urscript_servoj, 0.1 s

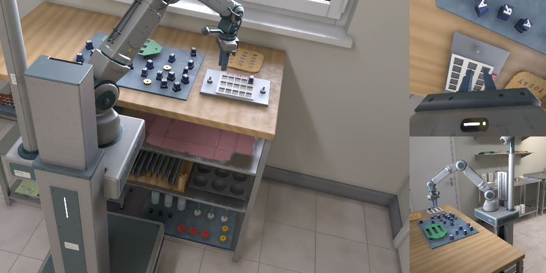R joints 38 36 2 87 -1 56 30, 513 -342 97, 0 0 -100, 91 41 0, 25. Torso joints 499. Base. Camera -948 -418 971, 76 5 -65, 17 -98 11
servoj([0.6672, 0.6346, 0.0305, 1.5254, -0.0217, 0.9811, 0.5215])
rq_move(198)
set_torso([0.499])
set_base([0.000, 0.000, 0.0000])

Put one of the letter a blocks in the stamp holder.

servoj([0.6352, 0.5425, 0.0740, 1.7049, -0.0442, 0.9027, 0.4333])
